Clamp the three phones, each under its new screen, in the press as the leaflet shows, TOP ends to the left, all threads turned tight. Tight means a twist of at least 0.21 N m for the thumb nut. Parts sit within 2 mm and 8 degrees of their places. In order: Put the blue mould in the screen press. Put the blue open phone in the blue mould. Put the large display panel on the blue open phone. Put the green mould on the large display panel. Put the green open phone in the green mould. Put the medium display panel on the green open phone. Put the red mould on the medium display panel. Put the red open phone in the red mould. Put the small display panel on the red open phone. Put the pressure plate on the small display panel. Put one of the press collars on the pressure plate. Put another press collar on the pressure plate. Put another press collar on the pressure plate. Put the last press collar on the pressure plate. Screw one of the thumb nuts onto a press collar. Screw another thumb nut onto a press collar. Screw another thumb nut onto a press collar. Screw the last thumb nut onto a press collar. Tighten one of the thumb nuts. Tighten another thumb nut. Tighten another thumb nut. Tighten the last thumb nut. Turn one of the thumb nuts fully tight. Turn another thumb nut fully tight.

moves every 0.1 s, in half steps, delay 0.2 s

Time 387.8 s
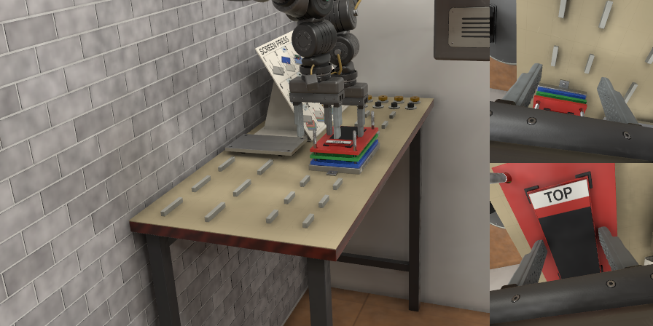C520 R552624628500600499410500543071e573527678 L532609583500600499410500543075e494513544

hold
R500478500 L511500522503500504495
R499454502500500500506 L525500547504500509485
R486436509 L541500572507500513500e541494603
R469432515499500497519 L551500588508498515487e558472626
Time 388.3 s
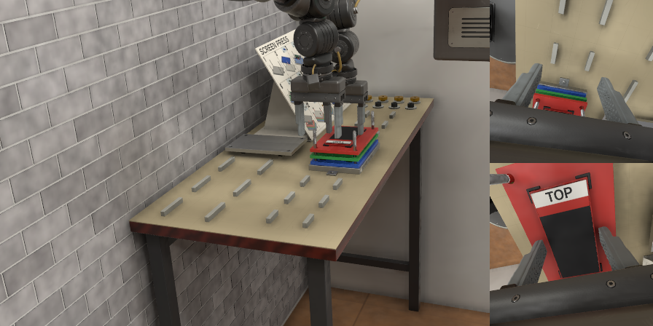C520 R552621627500600499410500543071e573525678 L533609585498600500410498543071e495513546

R442452524498498495500 L554500596509498518500e576470635
R419476530499498493513 L554500599510498519490
R408496533497498492500 L554502596510498519500e592488616
R410498534497498494507 L549500591509498518495e603478609
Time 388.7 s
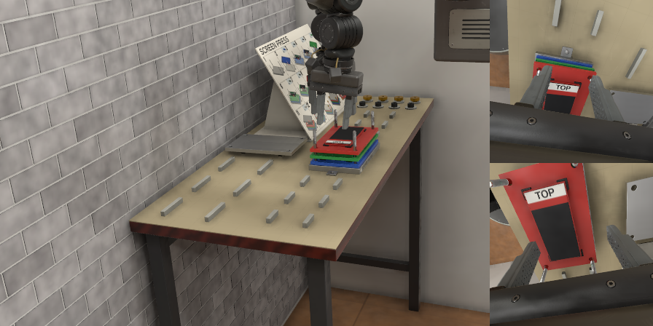C520 R544610631502600499409502542097e573516678 L543609603486599505410485541044e506509570

R424498528497498496500 L544500580508500515500e590482583
R448498522499498497500 L535500559507500513500
R474500511 L518500530
R487498502
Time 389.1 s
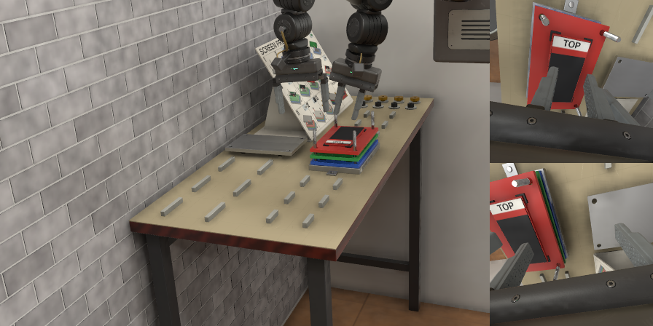C520 R527609638507600497409508541110e569515671 L553609621475596511412472539036e525506592

L498500499
hold
hold
hold
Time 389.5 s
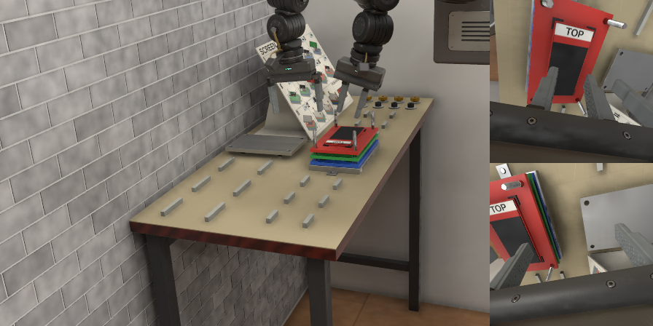C520 R524609638507600497409508540110e568515669 L554609624473595512413470539036e530507595

hold
R501502498
hold
hold
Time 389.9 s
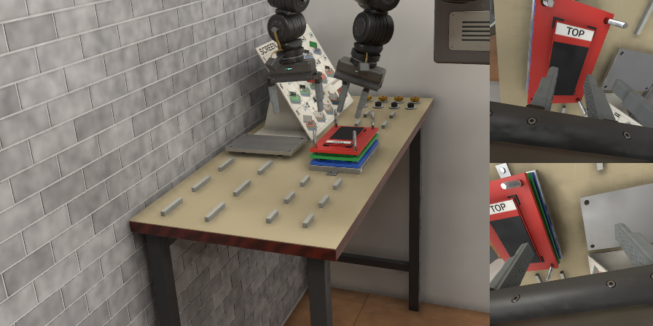C520 R525609639507600497409508540110e568515669 L554609624473595512413470539036e530507595

hold
B504500500
B516500498
B531500496
B544500494
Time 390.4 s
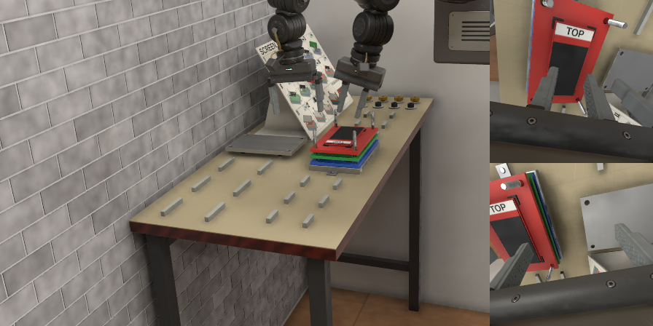C520 R525609639507600497409508540110e568516669 L554609624473595512413470539036e529507595

B551500493
B551500493
B543500494
B530500495
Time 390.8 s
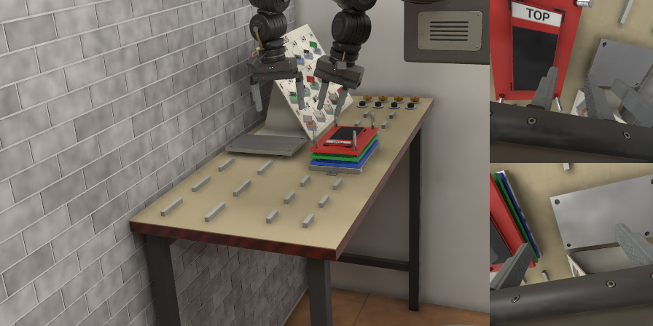C520 R511610649507600497409508542110e555515679 L540609634473595512413470540036e515507606

B514500497
hold
hold
hold
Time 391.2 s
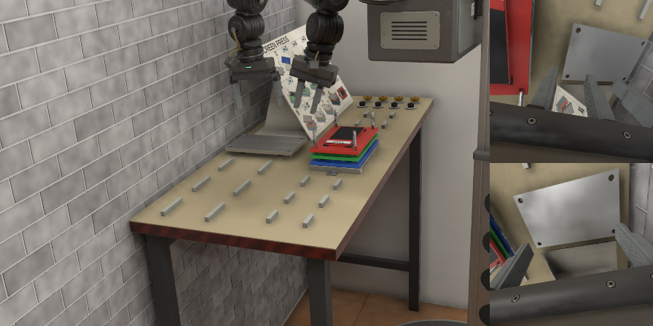C520 R500610659508600496410508543110e545515687 L529610643474596512414471541036e504507615

hold
hold
hold
hold
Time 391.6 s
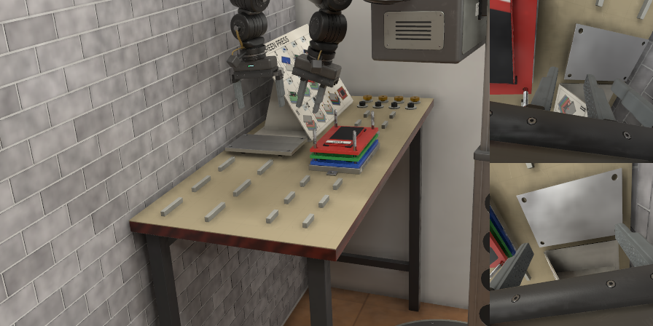C520 R501609658507600497410508543110e545515687 L530609642473595513414470541036e504507614

hold
hold
hold
R493522505 L490522506
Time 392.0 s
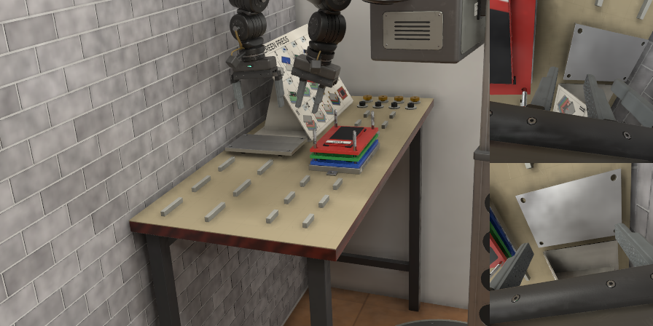C520 R501609658507600497410508543110e545515687 L530609642473595513414470541036e504507614

R485544510 L484544510
R479562514 L478562516
R474568516 L473568517e481572490
R476564515 L474566516e484574487
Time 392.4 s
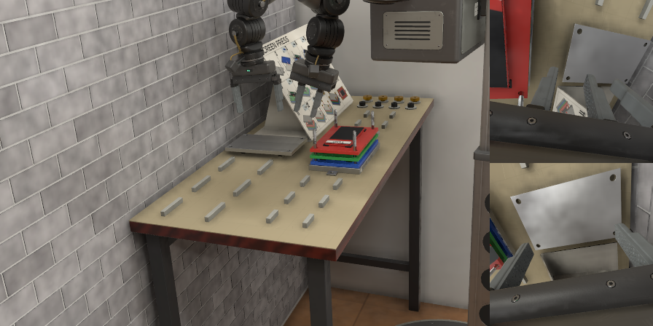C520 R500614659507600497410508543110e544519686 L528614643473595513414470541036e504511614

R483552511 L480554512
R491530504 L490530506
R498510504
L500498500
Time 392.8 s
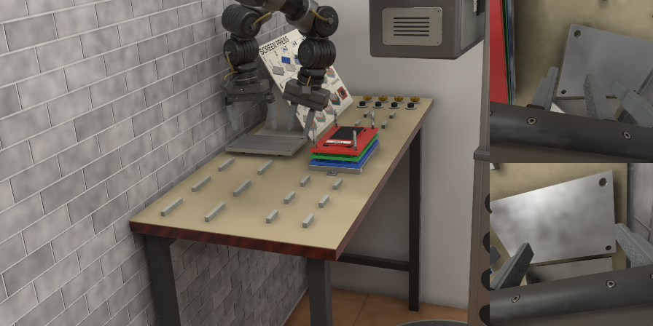C520 R495627662508600496410509543110e542528679 L523627647473596512414471541036e501524613

hold
hold
hold
hold
